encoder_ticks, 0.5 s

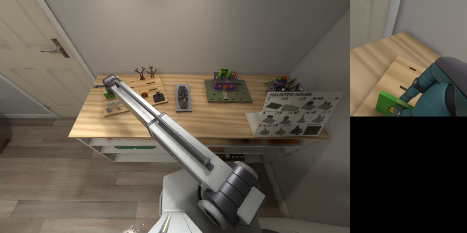R joints -44 85 311 -4 -44 34, 699 655 72, -9 30 -95, 95 30 0, 0, tips 21 37 123, 22 55 121, 5 29 74, -8 26 70, -17 29 63. Torso joints 613. Base. Head 0 57. Camera 24 173 799, 54 0 -84, 0 -100 0
1547,3010,311,2004,1550,2440,0,21,37,123,22,55,121,5,29,74,-8,26,70,-17,29,63,613,0,0,2048,2048,2700

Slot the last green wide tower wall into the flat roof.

1547,3018,309,2004,1542,2439,1,22,48,120,20,45,118,6,29,74,-8,26,68,-17,30,64,613,0,0,2048,2048,2699
